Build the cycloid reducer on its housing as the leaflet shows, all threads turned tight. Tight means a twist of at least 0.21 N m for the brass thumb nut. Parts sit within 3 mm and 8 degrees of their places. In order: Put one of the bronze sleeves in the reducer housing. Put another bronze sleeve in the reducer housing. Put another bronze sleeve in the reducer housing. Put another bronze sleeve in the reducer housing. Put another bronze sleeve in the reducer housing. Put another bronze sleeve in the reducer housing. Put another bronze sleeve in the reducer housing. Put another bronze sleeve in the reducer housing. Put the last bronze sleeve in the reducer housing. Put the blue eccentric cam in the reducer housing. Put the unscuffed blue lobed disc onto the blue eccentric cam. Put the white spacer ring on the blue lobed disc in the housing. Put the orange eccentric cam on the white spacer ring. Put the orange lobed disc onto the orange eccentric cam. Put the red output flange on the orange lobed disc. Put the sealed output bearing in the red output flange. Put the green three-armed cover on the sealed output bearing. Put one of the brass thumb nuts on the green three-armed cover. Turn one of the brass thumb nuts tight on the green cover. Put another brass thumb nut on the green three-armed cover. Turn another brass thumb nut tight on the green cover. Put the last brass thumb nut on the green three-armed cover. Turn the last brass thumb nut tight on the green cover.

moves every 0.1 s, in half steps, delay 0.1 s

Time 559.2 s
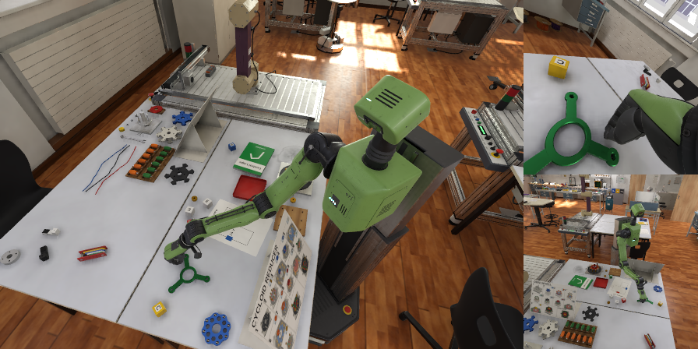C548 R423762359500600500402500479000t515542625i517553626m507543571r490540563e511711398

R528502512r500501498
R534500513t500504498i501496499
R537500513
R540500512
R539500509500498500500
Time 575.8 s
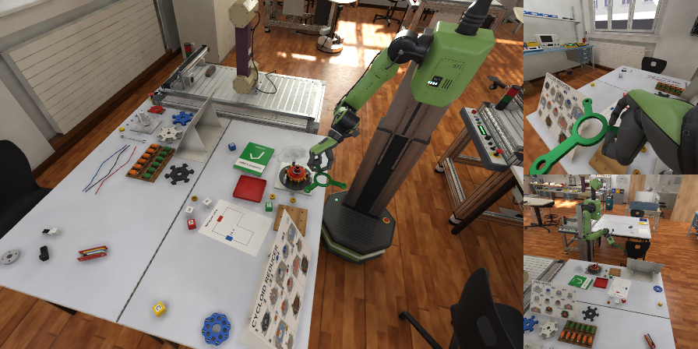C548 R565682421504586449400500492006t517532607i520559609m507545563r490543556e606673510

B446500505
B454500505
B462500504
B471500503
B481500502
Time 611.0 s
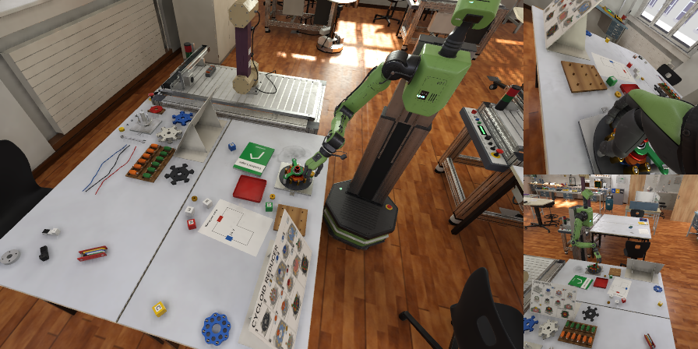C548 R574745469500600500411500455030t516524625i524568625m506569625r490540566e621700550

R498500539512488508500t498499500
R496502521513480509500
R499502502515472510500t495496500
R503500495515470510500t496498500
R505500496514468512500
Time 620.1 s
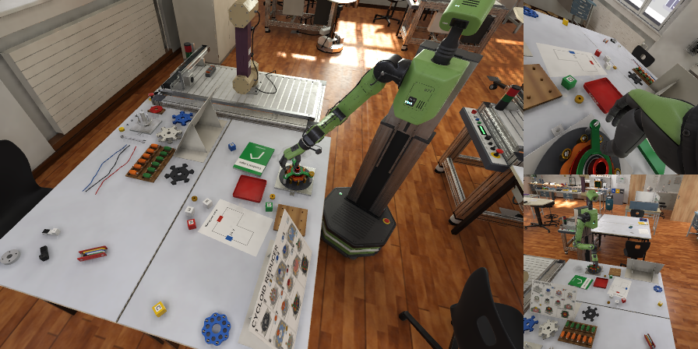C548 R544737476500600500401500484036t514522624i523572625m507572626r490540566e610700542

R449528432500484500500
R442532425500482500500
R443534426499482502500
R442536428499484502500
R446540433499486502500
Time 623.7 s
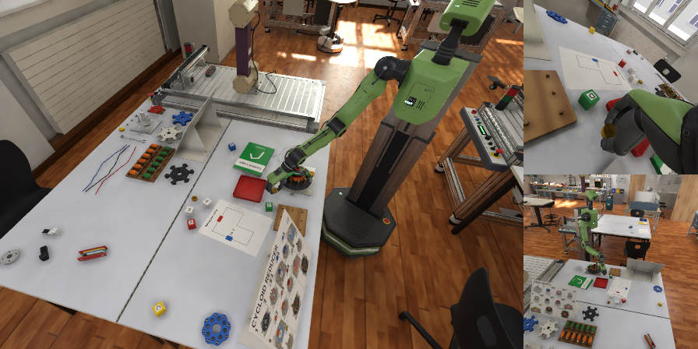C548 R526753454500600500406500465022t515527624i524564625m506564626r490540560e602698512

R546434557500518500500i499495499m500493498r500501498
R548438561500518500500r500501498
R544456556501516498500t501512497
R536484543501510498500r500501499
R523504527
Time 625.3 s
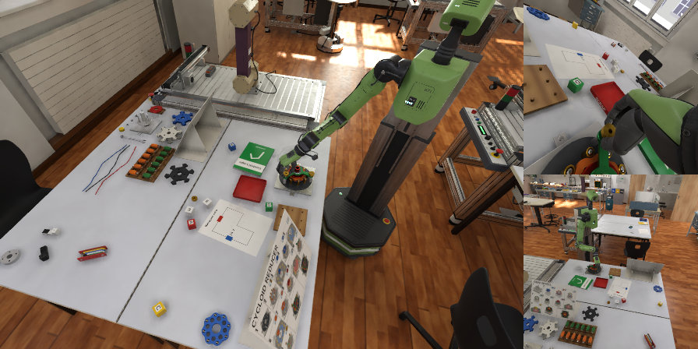C548 R540743471500600500403500477022t515527624i523564625m507564626r489543556e610702535

Rt500508498i500497499m500494498
hold
Rt500510498i499496499
Rt500508498i499497499m499495498
Rt500503500i500499500m500498500
Rt500499500i500501500m500501500
Rt500498500i500502500m500502500
Rt500497500i500504500m500503500
Rt500497500m500503500
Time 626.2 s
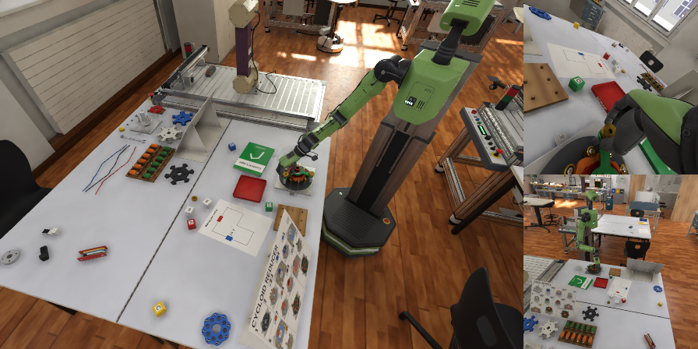C548 R540744471500600500403500477025t515525625i524565625m507566626r489543556e610702535

Rt500498500
Rt500500499m500502500r500499504
R501498496t500501500m500501499r500499505
R501498481500494500500r500500506
R504500472500492500500r501499506
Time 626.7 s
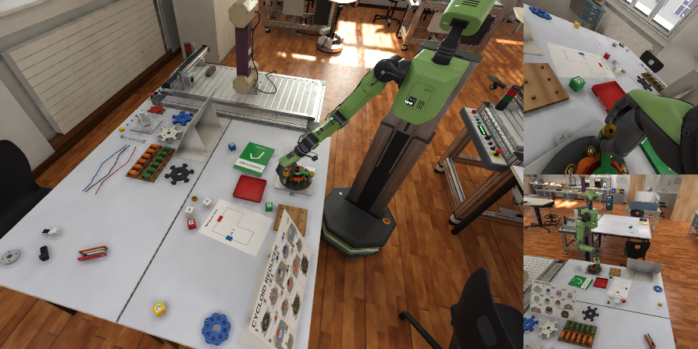C548 R540744471500600500403500476030t515524624i524568625m507569626r489542559e610702535

R520500499500496500500
R534500535500504500500r501498504
R527500557500512500500m500499500r500499502
R510502557501518498500m499491498
R486506539502518497500m498486497
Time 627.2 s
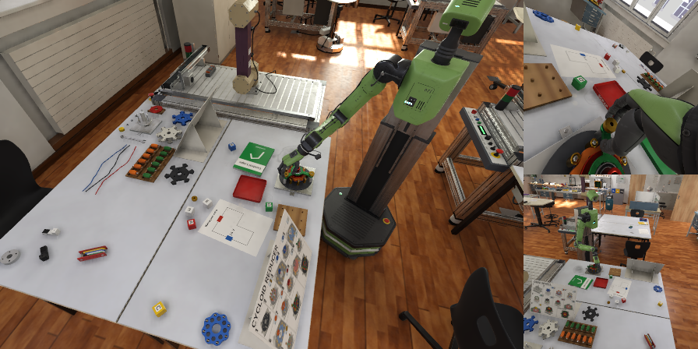C548 R543743474499600499403499477041t515524625i527581627m507578627r490540566e612702539

R468504512501512498500i496483498m499491498
R454500475500504500500i497485498m500499500
R453498447500494500500i499491498
R469500438500486500500i501500500m500503501
R490498443499482502500t504506499i501504500
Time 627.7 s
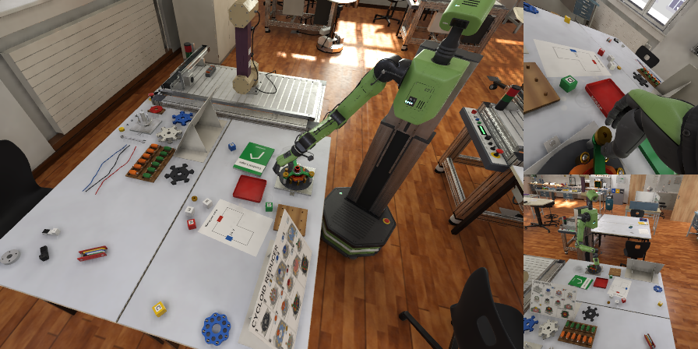C548 R535744471501600501402501481036t508515625i523564624m506568625r490540566e607701534

R514496464499486502500t511515499i501505501m500501500
R534496492499490502500t511521499
R551500529500498500500t505516498
R552500559500506500500t500503500
R532500567500514500500t498497500
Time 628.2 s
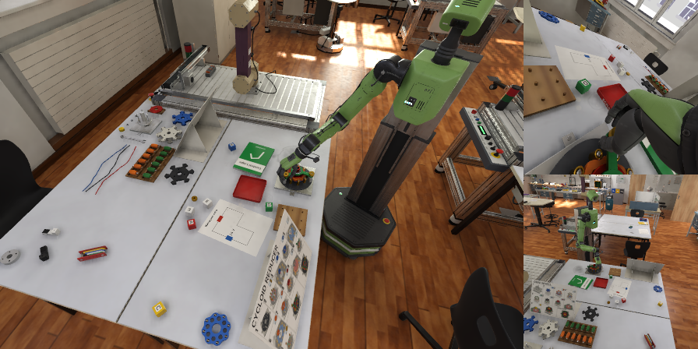C548 R542744469500600500404500473026t518530624i524569625m507573626r490540566e611702533

R511504563501518498500t497495501m499490498
R486506546502520497500t498496501i496488499m499484497
R465506517501516498500i495480498
R447502472501504498500i497482498m500499500
R444500439501492498500i499495499
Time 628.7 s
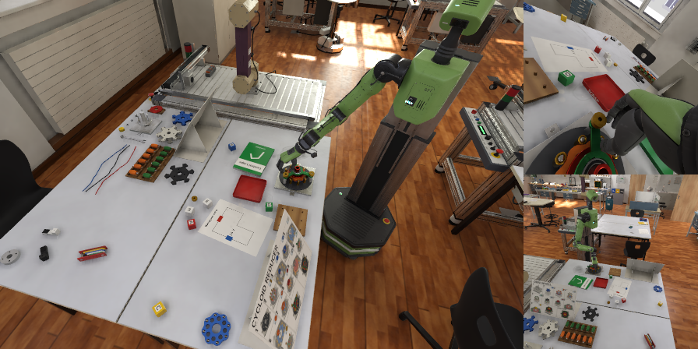C548 R539744478500600499401500486028t515525625i523568625m506567625r490540566e610701541

R464500428500484500500i500502500m500502500
R491496434499480502500i501505501
R519496460496484502500t515516500m500501500
R537496491499488502500t515523499
R554502534500498500500t506514498i500501500
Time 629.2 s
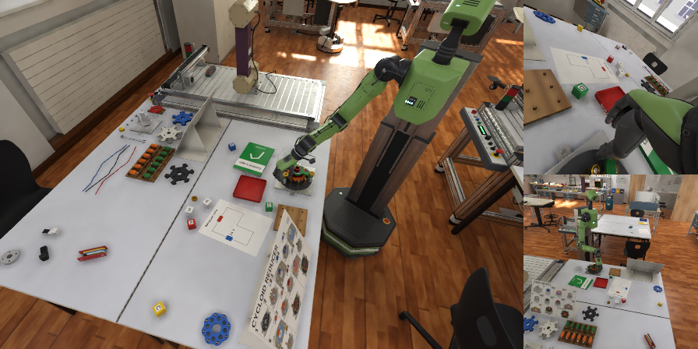C548 R537744465500600500404500473032t515521625i524568625m506569625r490540566e607701528

R554498563500506500500t500502500
R536500572500514500500t497497501
R511506567501520498500t496496501m499489498
R485508548502520497500t498497500i497488498m499482496
R463506516502516497500i495479498
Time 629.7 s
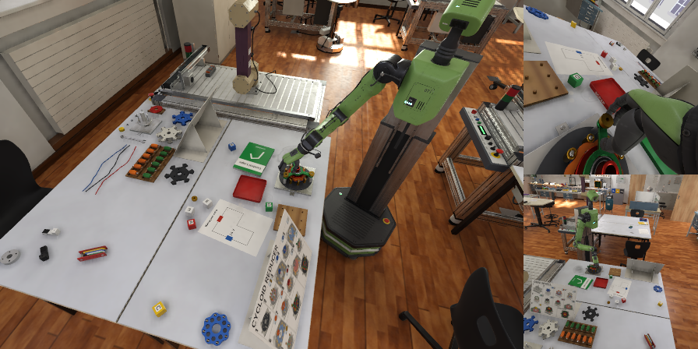C548 R543744477499600499402499481037t516526625i526584626m506571626r490540566e612701542

R445500471501504498500i497483498m500499500
R443500438500492500500i499495500m500502501
R465500426500484500500i501502501m500503501
R491496434499480502500i501505501
R519496460497484501500t515515500
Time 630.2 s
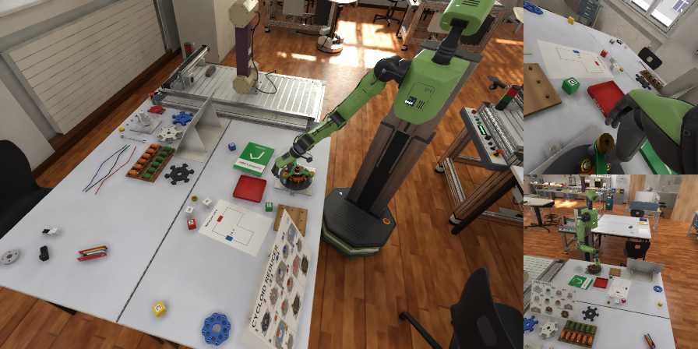C548 R535745469501600501402502478044t501509623i523566625m506569625r490540566e606701531

R538496489499490502500t516523500
R553502533500498500500t508517498
R554500563499506502500t500503500
R535500574500514500500t497497501
R513504567501520498500t496495501m499490498
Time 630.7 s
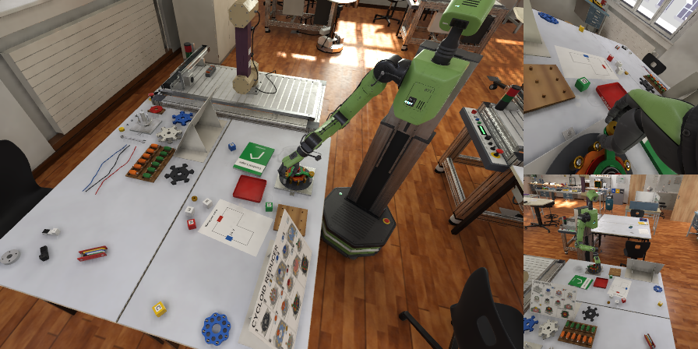C548 R544743471499600499403499474034t519530624i525575626m508583628r490540566e612702536

R485508548502520497500i497488498m498483496
R463504516501516498500t499498500i496479498m499489497
R446498469501504498500t499499500i498483497m500498499
R444500436501492498500i499495499m500502501
R463500425500484500500i500502501
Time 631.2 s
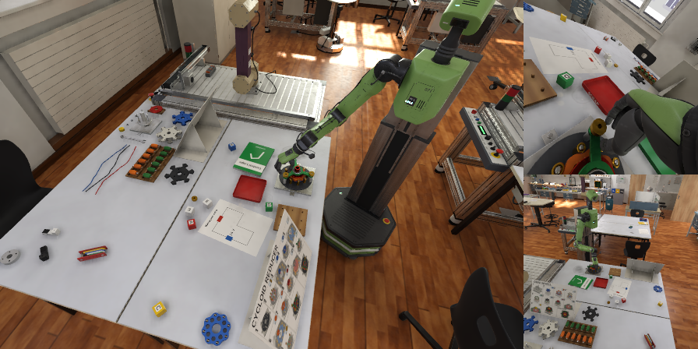C548 R536744475501600500401501484026t515524625i523564624m506566624r490540566e609701538

R490498436499480502500i501505502m500502501
R519496460496484502500t515515500i501504501
R537496491499490502500t515523499
R553502533500498500500t507516498
R556500564500506500500t500503500
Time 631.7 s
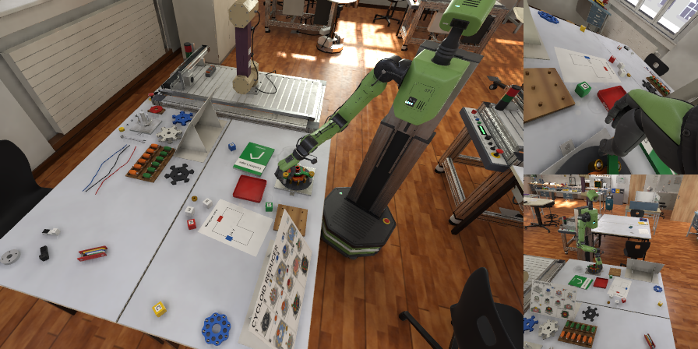C548 R540744465501600500404501472027t517526624i524569625m506569625r490540566e609702529

R536500572500514500500t497497501
R512504565501520498500t496495501
R483506547502520497500i496488499m499482496
R463506516501516498500i495479498
R445502471501504498500i497482497m500499499
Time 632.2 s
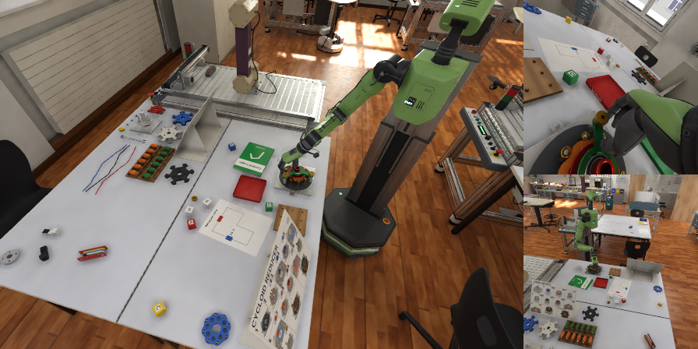C548 R542744478500600500401500484031t515525625i524574626m506568625r490540566e612701543

R445500442501494498500i499495499m500502501
R463498451500492500500i500503501
R484496477i501505501
Rt513512500m500501500
R494498491t515515500
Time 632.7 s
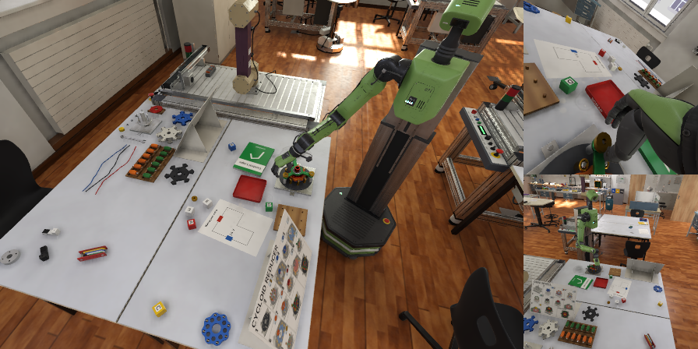C548 R534745471501600501402501482039t504514624i523568625m506569626r490540566e606700532

R494498491t517517499i500501500
R494496487499500502500t519519498
R495496468497492501500t521522498
R498496448497486501500t522524497
R515496459496486502500t523529496
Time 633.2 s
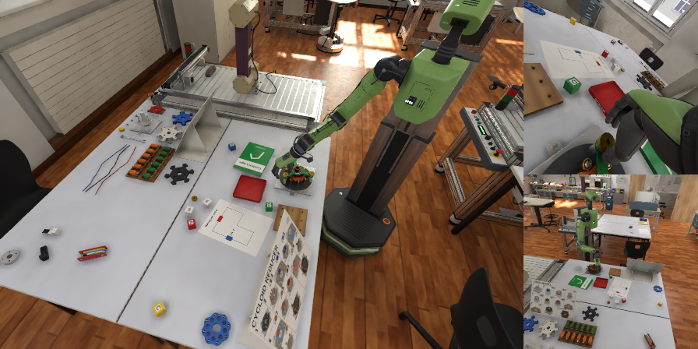C548 R535745468501600501403501477045t510510625i523569625m506569625r490540566e607701530

R537500495499490502500t510526494
R558502543500498500500t494497501
R556496568500508500500t489488503
R533498573500516500500t488486504
R510506564501520498500m499488497
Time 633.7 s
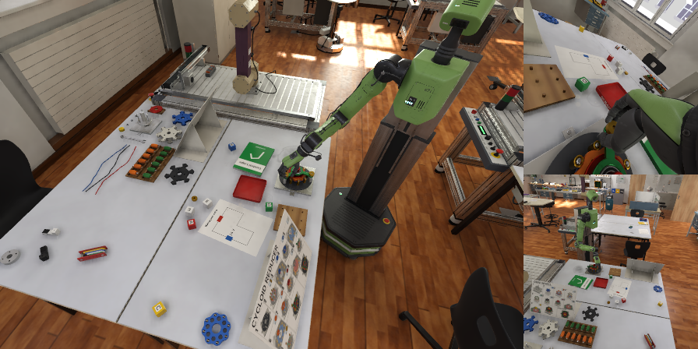C548 R544743471499600499403499474034t519530623i525576626m507583628r490540566e612702536

R485508545502520497500t497496501i497487499m499482496
R462504513501516498500i496480498m500492498
R446498466501504498500t500499500i498484498m500499500
R444500436501492498500i500497500m500502501
R465500426500484500500i501502501m500503501
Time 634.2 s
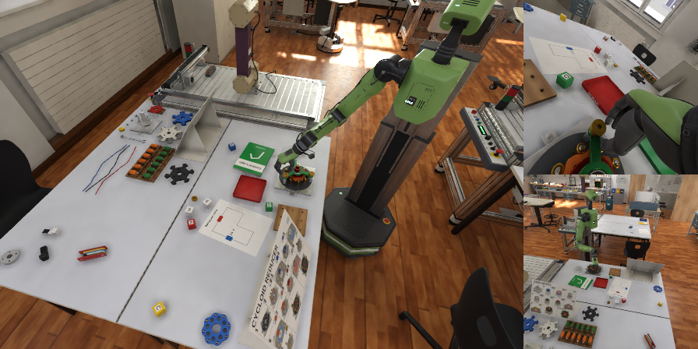C548 R536744475501600500401501485027t514524625i523564625m506567625r490540566e608701538

R493496435499480502500i501505501
R520496458496482502500t516515500
R538498489499488502500t516523499
R554502534500498500500t507516498
R554498563500506500500t500502500
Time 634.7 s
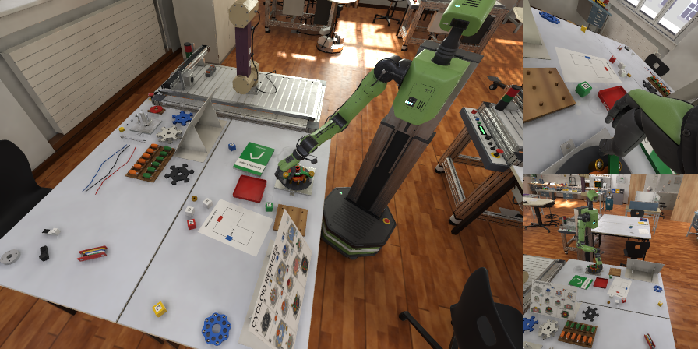C548 R540745465501600501404501471028t518527624i524569626m506569625r490540566e609702529

R535498574500516500500t497497501
R511506567501520498500t496495501m499489498
R483508547502520497500i496488498m499482496
R463506516501516498500i495479498
R445500471501504498500i497482497m500499499
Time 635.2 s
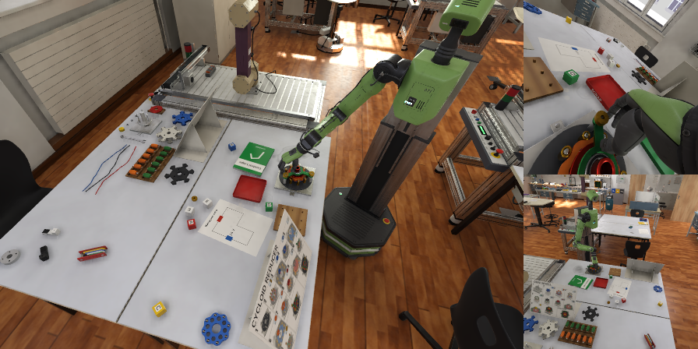C548 R542744478500600500401500484031t515525624i524574626m506568625r490540566e612701543

R443500438501492498500i499495499m500502501
R465500426500484500500i500502501
R493498435499480502500i501505502
R519496460496484502500t516515501i501504501
R538496489499490502500t517523500
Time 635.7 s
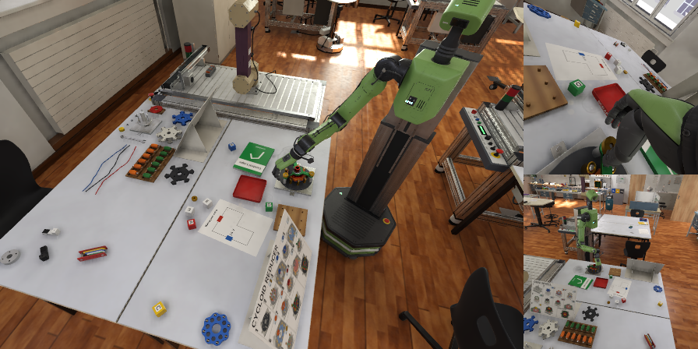C548 R536745466501600501403501475044t509509625i523568626m506569626r490540566e607701528

R553502533500498500500t508517498
R554500563500506500500t500503499
R533498570500514500500t496497500
R510504564501520498500t496495501m499490497
R485508545502520497500i497490499m499483496
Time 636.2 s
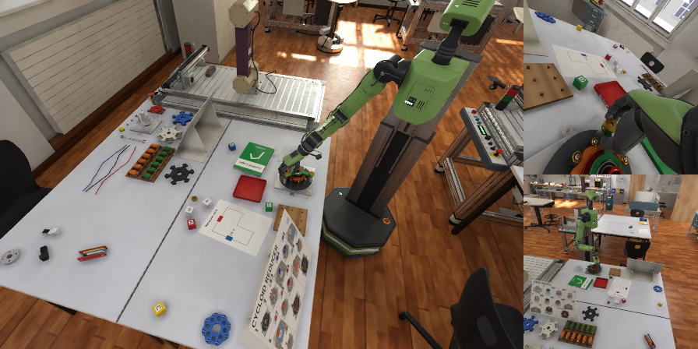C548 R544744473499600499403499477039t516527624i528581627m507582628r490540566e613702539

R465506517501514498500t499498500i494482498m499487496
R451500477500504500500i496482497m500498499
R450498445500494500500m500502501
R468500436501486498500i500501500
R493498442500484500500t505505500i501504501
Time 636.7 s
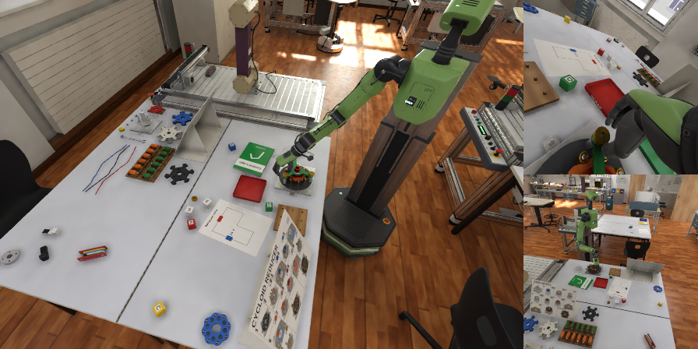C548 R535745472501600501402501481035t506516624i522564624m506568625r490540566e608701534

R517496463497486501500t514513500i501505501
R534494489496490502500t516519500
R544498524499498502500t511518499
R547500553500506500500t502505500
R528500562500512500500t497498500
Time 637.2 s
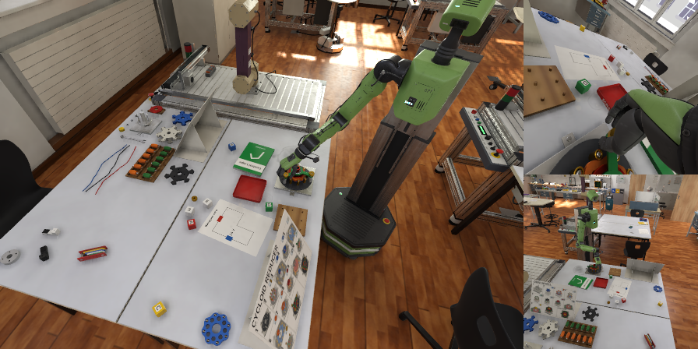C548 R542744469500600500404500473026t519529624i523569625m507571626r490540566e611702533

R509504559501516498500m499492498
R485508545504518498500t497496500m498484496
R465508527505516496500i494488499m499484496
R453504488501506498500i495484498m500493498
R453498452500496500500i498493499m500501500
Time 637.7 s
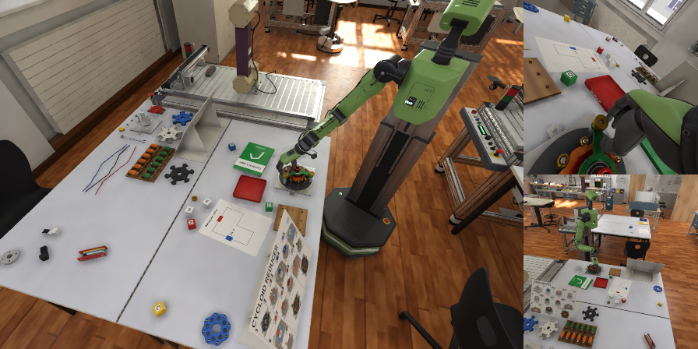C548 R539745477500600500401500484028t515525624i524570625m506566624r490540566e610701540

R471498435500486500500i500501500m500504501
R494496441499484502500i501503501
R517496463497486501500t514510501
R532494485499490502500t521514501
R526494508505492503500t526517501
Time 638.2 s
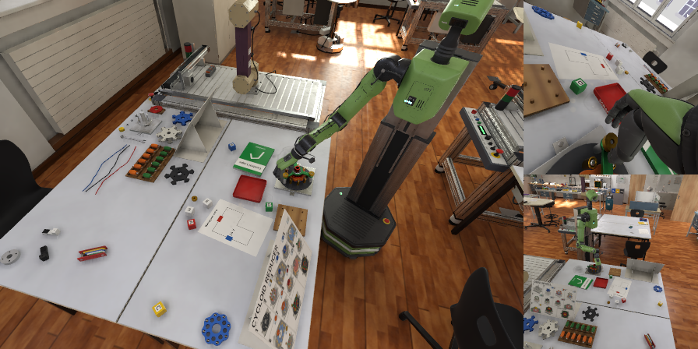C548 R538745467501600500404501473039t506515624i524569625m506569625r490540566e608702530

R509500533512490503500t509509499
R500502533516484506500t499500500
R498502518516478506500t495496501
R499500502514474507500t493496500
R502500497514472507500t495498500
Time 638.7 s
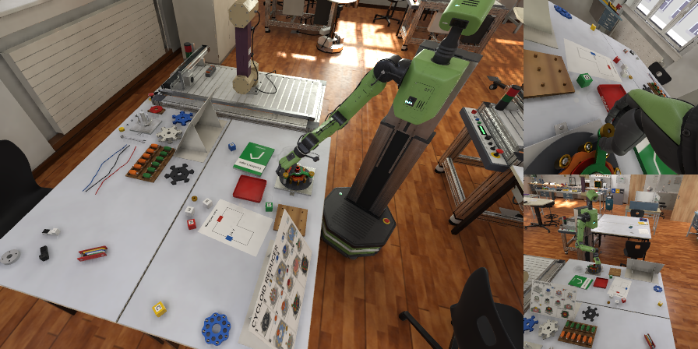C548 R539745472495599511408500460028t517526624i524569626m506569625r490540566e610702534

R504500498516472508500t498499500
R503500499514472507500
R501500498508482506500
hold
Rt501501500
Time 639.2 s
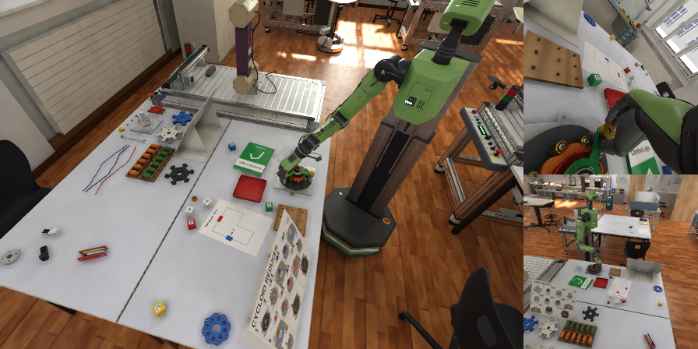C548 R539745472486597520419500442030t514524624i524569626m506569625r490540566e611702534

R501500498500500500500
Rt501505500i500495500m500497500
Rt500505500m500496500
Rt500505500i500494500m500496500
Rt500500499i500500499m500496500
Rt500502499i500497499m501500500
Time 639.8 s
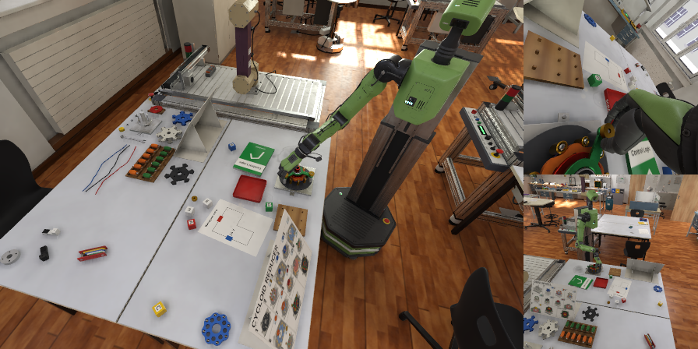C548 R539745471486597520419500442025t515526625i524566626m506565625r490540566e611702534

Rt501517496i499491498m500494498r500500499
Rt503530490i498484496m500489495r500500497
Rt503530489m499488494
Rt503530489i497484495m499487495r500500497
Ri497484494m499487494r500500497
R498498499500502500500t503532487i497483494m500486494
R497498501495510497500t503534486i497482493m500485493r500500497
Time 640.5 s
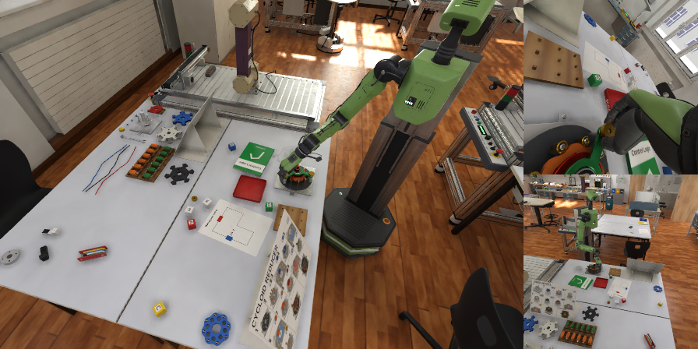C548 R540745471486597520419500442021t515528624i524564626m506564625r490540562e611702534

R497498501490520493500r500501497
R497498501488524492500t504535485i497482493
R498498503487526494500t505536485r500501498
R498498503487526494500t506529489i497486496m499488495r500501498
R498500503486526496500
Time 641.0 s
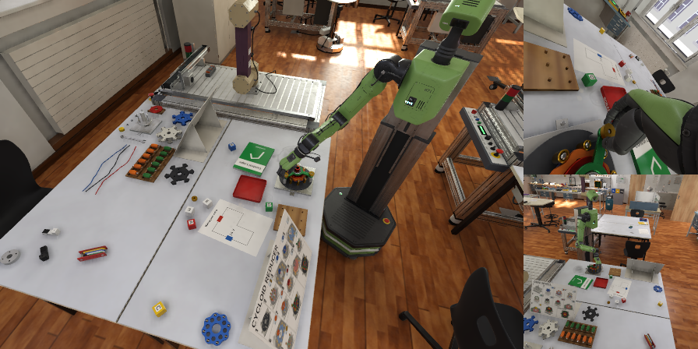C548 R539745471494599513410500456020t513528624i525563625m507564625r490541558e610702534

R498500503486526496500t508532487i496484494m499486494r500501499
R499500504486524496500t510536484i496482493m499485493r500501499
R499500504486524496500t511539482i496480492m499483492
R498498506486524496500t513539482
R498498506485524497500t514538482
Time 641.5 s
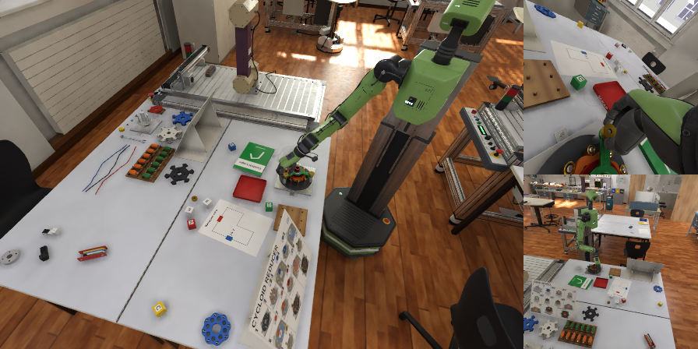C548 R540745471500600501403500476018t509530624i526562625m505564624r490543556e610702535

R498498506485522497500
R498498506484520499500
R498500506484520499500t516537482i493480491m500483492
R498500506484518499500
R498500506484518499500t518536482i493478490
